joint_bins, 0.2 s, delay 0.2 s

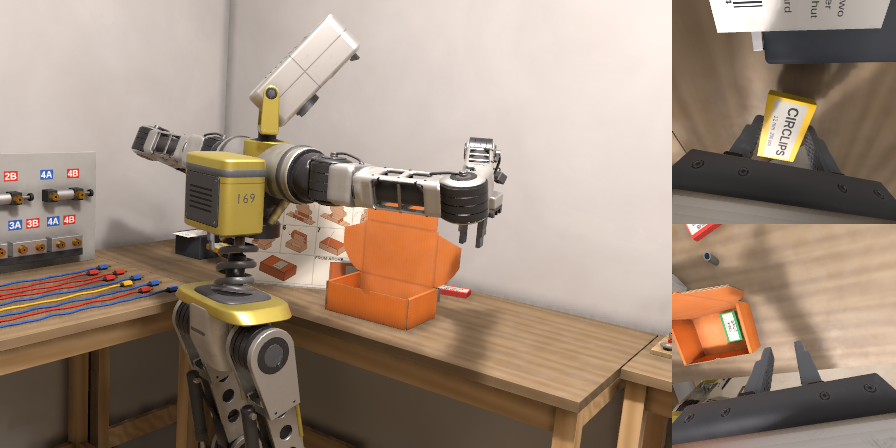R joints 90 80 -75 117 97 -91 23, 389 -329 240, 18 13 -98, 26 -96 -8, 30. L joints 72 100 -95 93 -80 69 -103, 278 545 62, 0 -14 -99, 100 -4 0, 55. Torso joints 466. Base. Camera -927 -1347 538, 65 74 -17, 75 -65 7

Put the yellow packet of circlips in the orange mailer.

128 126 128 126 128 127 128 69 131 157 145 160 132 148 137 122 127 128 128 128
